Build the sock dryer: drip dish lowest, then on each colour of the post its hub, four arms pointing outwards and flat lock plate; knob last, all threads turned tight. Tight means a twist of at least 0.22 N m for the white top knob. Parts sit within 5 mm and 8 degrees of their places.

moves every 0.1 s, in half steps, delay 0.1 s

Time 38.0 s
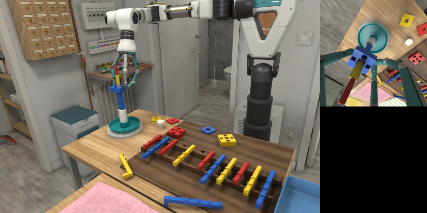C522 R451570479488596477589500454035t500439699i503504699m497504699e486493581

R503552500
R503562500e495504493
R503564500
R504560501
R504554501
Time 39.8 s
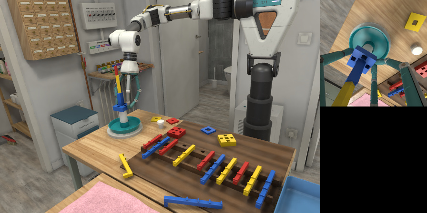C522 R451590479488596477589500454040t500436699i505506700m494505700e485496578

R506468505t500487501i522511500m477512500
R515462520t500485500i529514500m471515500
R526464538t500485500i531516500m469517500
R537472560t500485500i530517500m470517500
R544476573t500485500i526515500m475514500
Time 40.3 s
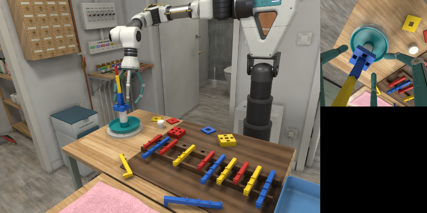C522 R452585481487596476589500453097t500419699i535521699m464521699e487495582

R542482566i520511500m481511500
R533486549
R520492526
Ri501501500
R505498504t500501500
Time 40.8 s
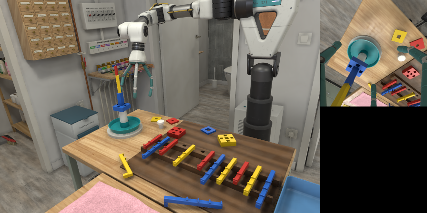C522 R459582494487596476589500454151t500404699i564537700m436537699e494493594

Rt500503500
Rt500504500
Rt500504500
Rt500504500
Rt500504500
Rt500504500
Rt500504500
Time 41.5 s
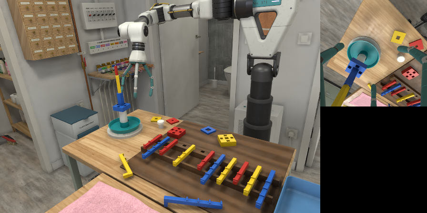C522 R459582494488596476589500454145t500412699i564537700m436537699e494493594

Rt500504500
R506496499t500502500i499499500m502499500
R521496496501502498500t500506500i494496500m507496500
R540496488504504498500t500511500i490494500m510494500
R559498460507504498500t500512500i490494500m511494500
R570498428508506496500t500512500i490494500m511494500
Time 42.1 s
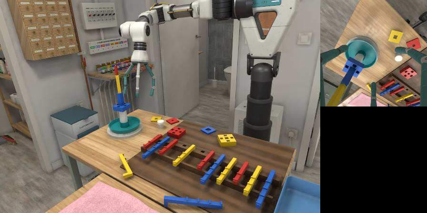C522 R464582492488597478588500452122t500426699i555532700m445532699e493493593

R565498388511508493500t500512500i490494500m511494500e435506388
R552496360511508493500t500512500i490494500m510494500e428502352
R541498344513508493500t500512500i490494500m510494500e431494326
R536502338512508494500t500512500i490494500m510494500
R538512339512510494500t500512500i489494500m510494500
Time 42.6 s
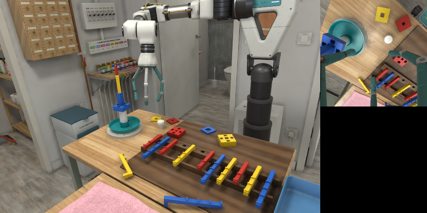C522 R475582468492599486585500448089t500443699i542524700m460524699e482494569

R538524342511510493500t500512500i489494500m510494500
R537540346511510493500t500512500i490495500m504497500
R535554352509508492500t500512500i495497500m504497500
R530566368509508492500t500512500i497498500m503498500
R526574393508508493500t500505499i491495498m510495498
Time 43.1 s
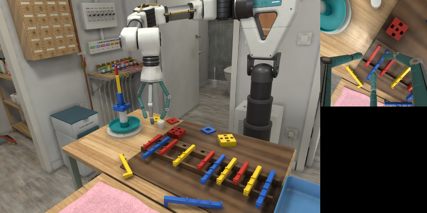C522 R483592432498600497581500441055t500464700i528516700m471517700e478499521

R517570430505506497500t500501500i499499500m501500500
R510560465504504498500t500503500i498499500m502499500
R503538490t500502501i504502501m497502501
R503516500t500502500
R502502501
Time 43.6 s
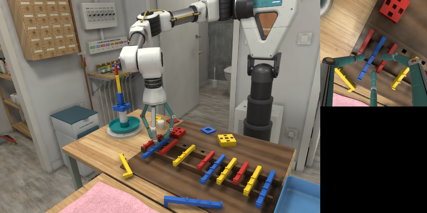C522 R485603423500600501579500439049t500468700i526515700m473516699e482505509

Ri501501500
hold
hold
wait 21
R503514500t500505500i495497500m504497500
R504530501
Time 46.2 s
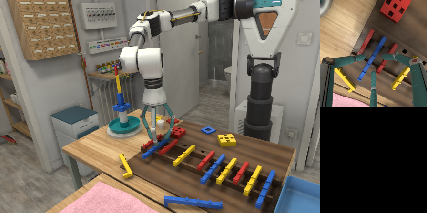C522 R485603423500600500579500439050t500469699i527516700m473516699e482506509

R504542501
R502540501t500505500i495497500m504498500
R503526500m504498500
Rt500504500i496497500m504498500
Rt500504500i496497500m504498500
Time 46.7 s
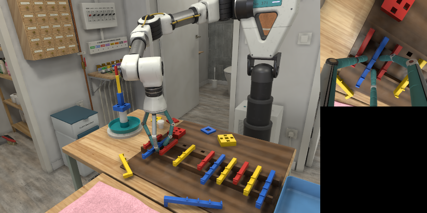C522 R484611423500600500579500439034t500477699i520511700m479512699e483509508

Rt500504500i496497500m504498500
Rt500504500i495498500m504498500
Rt500504500i495498500m504498500
Rt500504500i495498500m504498500
Rt500504500i496497500m504498500
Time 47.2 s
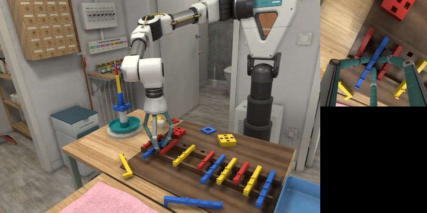C522 R485611423500600500579500439021t500483699i513508700m485509699e483509508

Rt500505500i495497500m504498500
Rt500499500i500499500m504498500
Rm504497500
Rm504497500
Rm504497500
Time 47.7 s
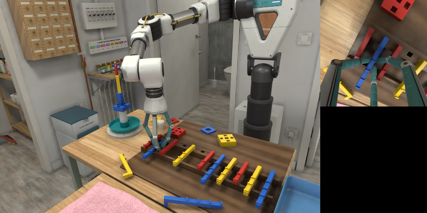C522 R485611423500600500579500439015t500483700i511507700m490507700e483509508

Rm505497500
Rm505496500
Rm501498500
Rt500511496i487493494m512492494
Rt500522492i474485488m523485487
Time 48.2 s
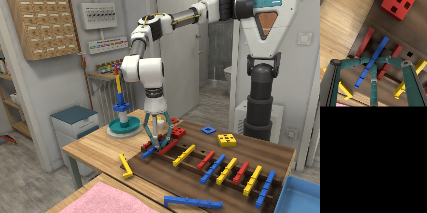C522 R485611423500600500579500439012t500482700i511506700m494505701e483509508

Rt500529488i468481482m532480480
R502494501i473482485m530479481
R502480501
R502462501
R503444500498494499500t500526490m529478482e493470509
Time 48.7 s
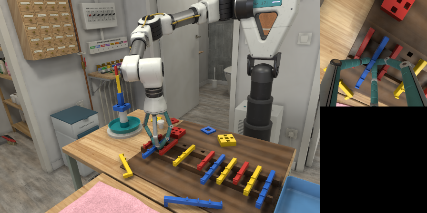C522 R485611423500600500579500439005t500485698i505504697m497504699e483509508

R504432501498486499500i475481486
R502422501500468500500
R502418504502450501500
R496418515502432501500m527477482
R491422534500420500500
